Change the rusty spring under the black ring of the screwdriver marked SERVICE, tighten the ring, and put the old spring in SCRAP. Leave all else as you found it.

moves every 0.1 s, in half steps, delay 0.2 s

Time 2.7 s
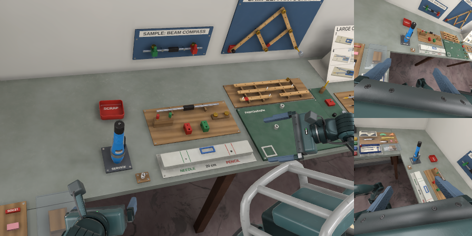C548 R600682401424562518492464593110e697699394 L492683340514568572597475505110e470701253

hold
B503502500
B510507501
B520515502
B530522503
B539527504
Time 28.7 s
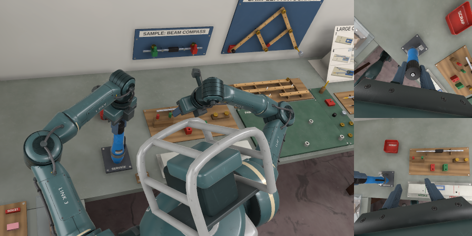C548 R542709445477589540586500551060e621693436 L491725431499600499550501587033e449676368

L501496497499398503500
L502494499498412501500
L502494499498446501500
hold
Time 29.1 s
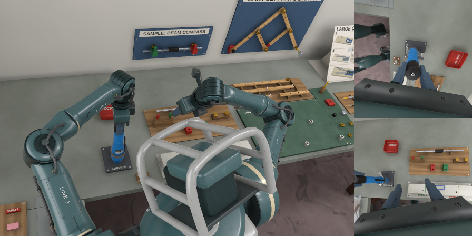C548 R542709445477589540586500551060e621693436 L491725431499600499474501597033e450673367

L502496499500496500500
hold
hold
L502496499500502500514
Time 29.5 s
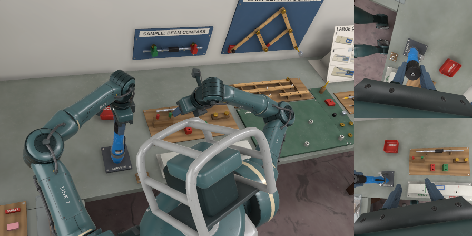C548 R542709445477589540586500551060e621693436 L491725431499600499459500591033e450673367

hold
hold
L498500501498500501500
L498502501498506501500
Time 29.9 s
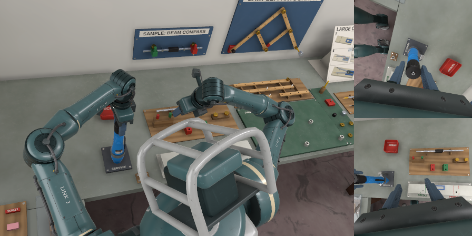C548 R543709445477589540586500551060e621693436 L491725430499600499460500591046e450672367

L500502500500536500500
L500500500500570500500
L499500498500594500500
L500500500500606500500
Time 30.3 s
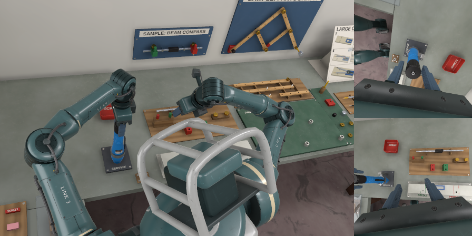C548 R543709445477589540586500551060e621693436 L491725430499600499477501597047e451673367

L500502500500612500500
L500500500500612500500
L500502500498612501500
L500500500498612501500
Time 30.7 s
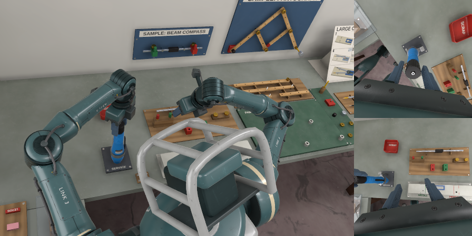C548 R543709445477589540586500551060e621693436 L491725430499600499553501585047e450676368

L500500500499612498500
L500500500499612498500
L498502501500612500500
L500500500500612500500
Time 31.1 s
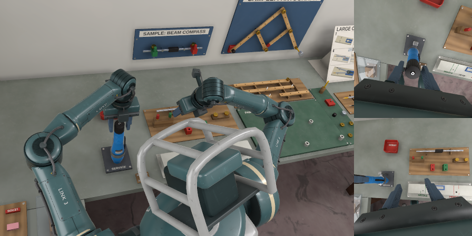C548 R543709445477589540586500551060e621693436 L491725430499600499598501519047e449678369

L500500500500612500500
L500502500500612500500
L500500500500612500500
L500500500500612500500
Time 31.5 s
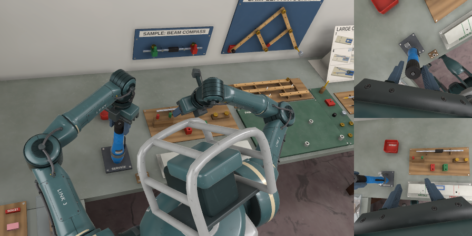C548 R543709445477589540586500551060e621693436 L491725430499600499580500440047e449681369

L500500500497612499500
L500502500497612499500
L500500500500612500500
L500500500500612500500
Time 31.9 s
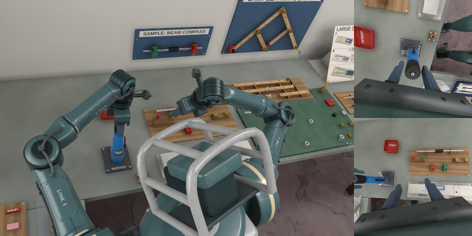C548 R543709445477589540586500551060e621693436 L491725430499600498509499400047e449683369

L500500500500612500500
L502502499500612500500
L500502500500612500500
L500500500498610501500
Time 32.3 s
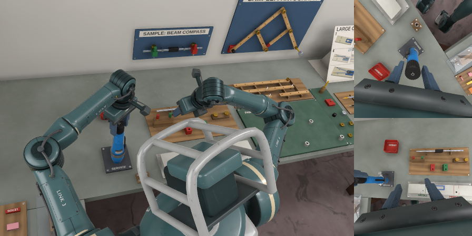C548 R543709445477589540586500551060e621693436 L491725430499600499432499426047e449684370

L500500500498602501500
L500500500500588500500
L500500500500554500500
hold
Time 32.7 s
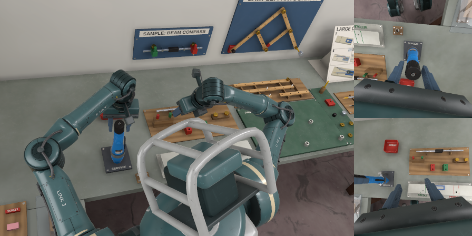C548 R543709445477589540586500551060e621693436 L491726430499600499400498495047e449686370

hold
L500500500500500500460
L500500500500500500460
L500500500500500500460
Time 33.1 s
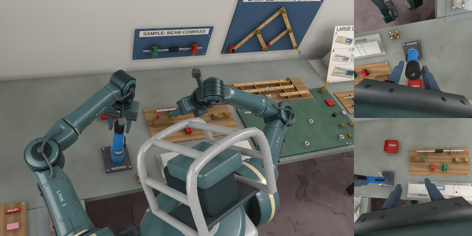C548 R543709445477589540586500551060e621693436 L491725430498600499401499511047e449686370

L500500500500498500466
L500500500500494500500
L500500500500464500500
L500500500500428500500
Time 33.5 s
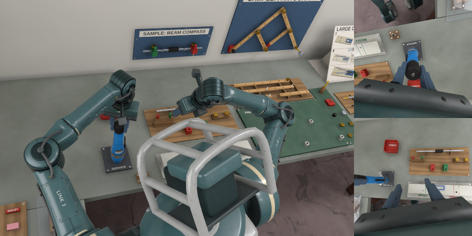C548 R543709445477589540586500551060e621693436 L491725430499600499400499510033e449686370

L500498500500404500500
L500498500500394500500
L500498500500388500500
L500498500501388502500
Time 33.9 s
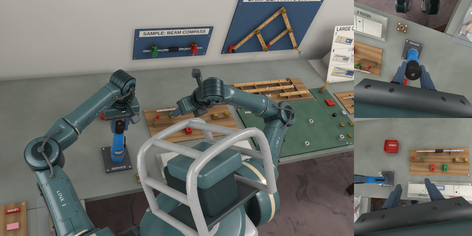C548 R543709445477589540586500551060e621693436 L491725430499600499410498456033e449685370

L500498500501388502500
L500498500501388502500
L498498501501388502500e500484496
L497498499501388502500
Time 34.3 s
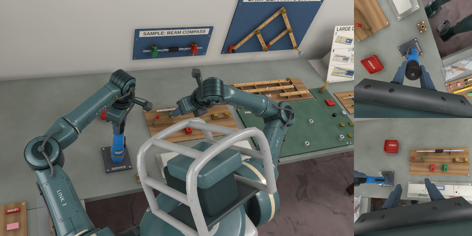C548 R543709445477589540586500551060e621693436 L491725430499600498471498404033e449684370

L497498499501386502500
L499498498501386502500
L499496498501388502500
L499496498501390502500
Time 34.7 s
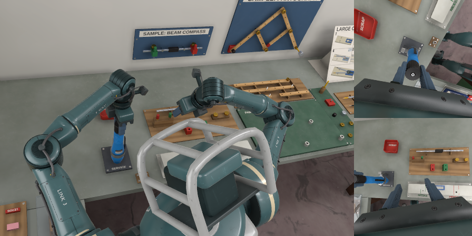C548 R543709445477589540586500551060e621693436 L491725431500600499552499415033e449682369

L499496498499388503500
L499496498499388503500
L499496498499388503500
L499496498499388503500
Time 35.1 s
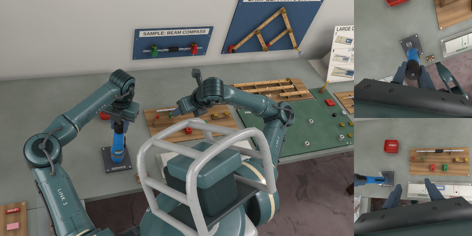C548 R542709445477589540586500551060e621693436 L491725431500600499598500481033e449680369

L499496498499388503500
L501496497499388503500
L501496497499388503500
L501496497499388503500
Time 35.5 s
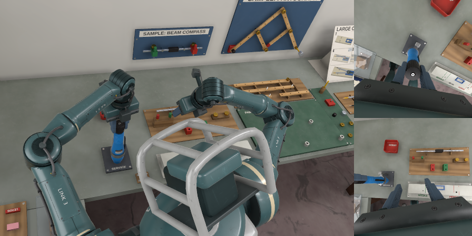C548 R542709445477589540586500551060e621693436 L491725431500600499580501559033e449678368

L501494497498388501500
L501494497498390501500
L501494497498398501500
L502494499498412501500
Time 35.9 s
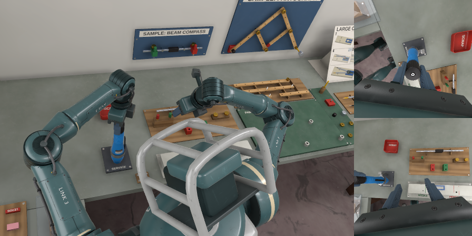C548 R542709445477589540586500551060e621693436 L491725431499600499510501599033e449676368

L500500500498446501500
L500502500500480500500
hold
hold
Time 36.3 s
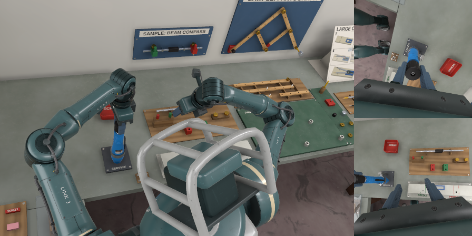C548 R543709445477589540586500551060e621693436 L491724430499600498460501591033e451673367

L500488500
L500474500
L500454500
R497500499500500500486 L499442503
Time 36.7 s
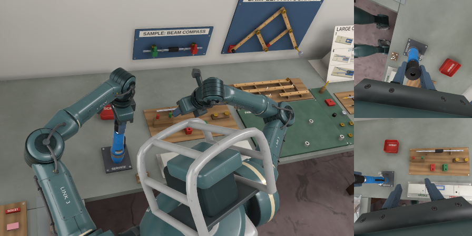C548 R543709445477589540586500551060e621693436 L491723430499600499459501591033e451673367

R488500496500498500500 L490440502505502502500
R473500491500492500500 L477448503510502505500
R448502482500486500500 L457466504519502505500
R424504472501480502500e443486520 L440484506526504507500
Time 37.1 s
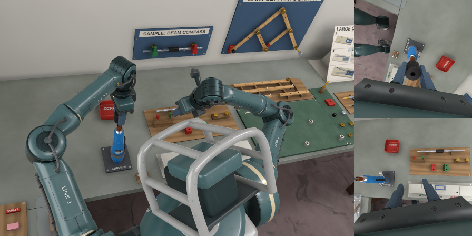C548 R541709444476589539585500552046e620693437 L489711431498600501460498592033e452668366

R404504465501474502500e432476518 L428494507532506509500e441490444
R397504461501470502500e417480518 L423498507533506508500
R394506460501470504500e412494516 L423500507534506510500
R395506462501472504500e412500511 L425500506534504510500
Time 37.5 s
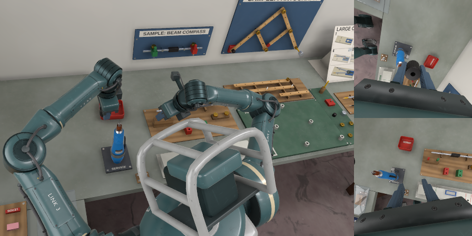C548 R524710438470589535576500565046e608690441 L476708432493597522464477590033e443665357

R402504465501472504500e418498504 L429496506532504511500
R415502469503476503500 L436496506530504510500
R439502477503484503500 L452498504520504507500
R463502487501490504500 L470500501512502504500
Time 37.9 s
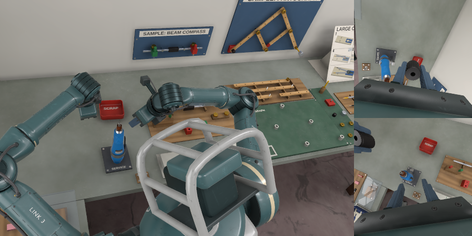C548 R502711430461587529560500580046e589689443 L460707434487588545469453583033e431667345

R485500495 L487498501
L498500501503500501500
hold
R500500500 L500500500
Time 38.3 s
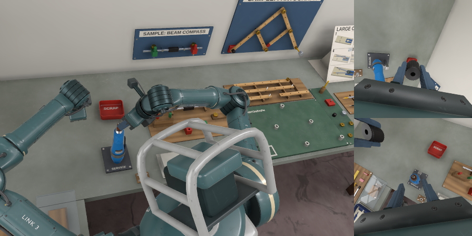C548 R495711428458587528555500583046e582689443 L454707434486584553472446579033e427669339

R500502500500500500492
R497508503
R492516507
R485528512
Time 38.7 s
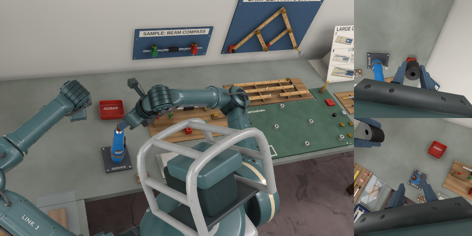C548 R495712428458586528555500583039e582689443 L455707434485584553472445579033e427669339

R480536514
R480534514
R483530511
R488524509
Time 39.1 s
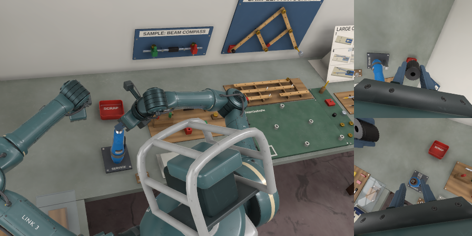C548 R491718431458587528555500583038e580692443 L455707434485584553472445579033e427669339

R491518506
R495510504
hold
hold
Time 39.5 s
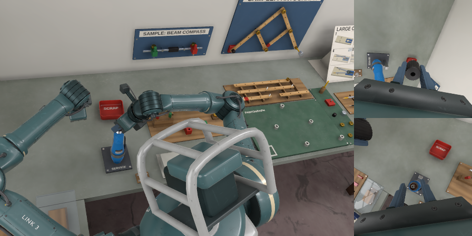C548 R489723432458587528555500583038e579695443 L455707434485584553472445579033e427669339

R502500499500500500462
hold
R500500500
hold
hold
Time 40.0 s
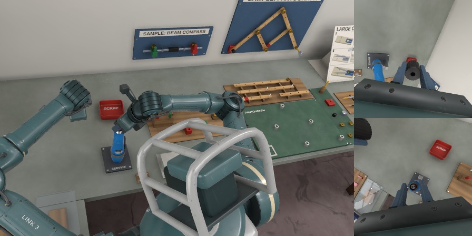C548 R489723432458587528555500583026e579695443 L455707434485584553472445579033e427669339

hold
hold
hold
R500486500
R500470500
